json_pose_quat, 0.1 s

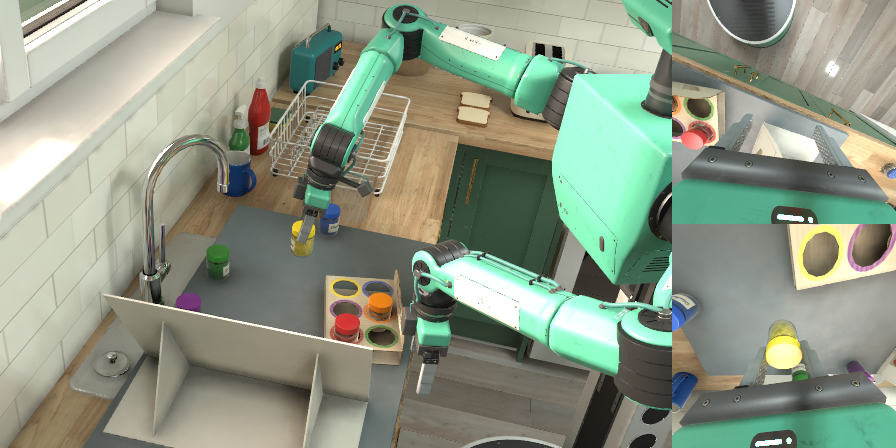R 628 -241 148, 21 -4 -98, 21 98 1, 47. L 508 199 164, 1 0 -100, 20 98 0, 90. Base. Camera 935 1098 1071, -23 -81 -55, -97 21 9
{"right": {"position": [0.628, -0.241, 0.148], "rotation": [0.108, 0.106, 0.988, -0.008], "gripper": 0.047}, "left": {"position": [0.508, 0.199, 0.164], "rotation": [0.004, 0.098, 0.995, 0.000], "gripper": 0.090}, "base": [0.000, 0.000, 0.000]}

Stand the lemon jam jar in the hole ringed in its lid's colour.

{"right": {"position": [0.595, -0.202, 0.159], "rotation": [0.107, 0.106, 0.989, -0.008], "gripper": 0.036}, "left": {"position": [0.507, 0.199, 0.164]}}
